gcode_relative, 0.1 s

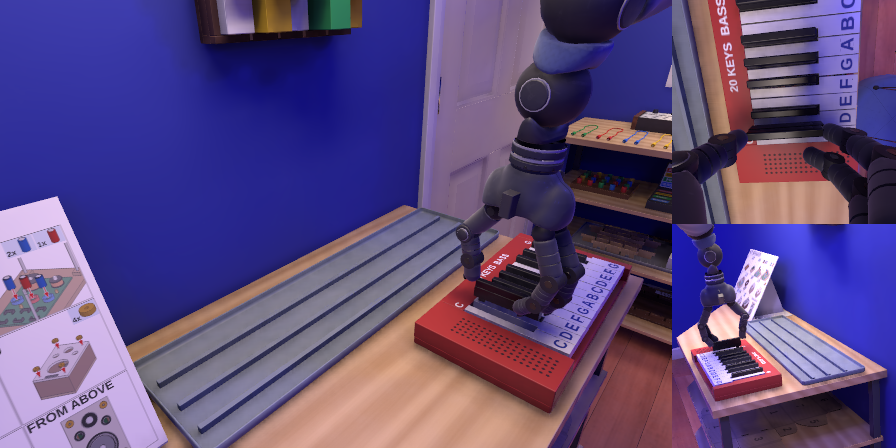R 655 -160 92, 6 0 -100, -100 8 -6, 75, tips 0 -54 177, 15 53 178, -15 34 177. Base. Camera 442 356 438, 66 -61 -43, -69 -72 -3

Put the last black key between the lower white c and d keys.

G91 G1 X-0.3 Y1.8 Z-0.2 A0.1 B-0.5 C0.0 S59.8
M100 (thumb) 0.0 1.6 0.2
M100 (index) 0.0 -1.3 0.0
M100 (middle) 0.0 -1.5 -0.3
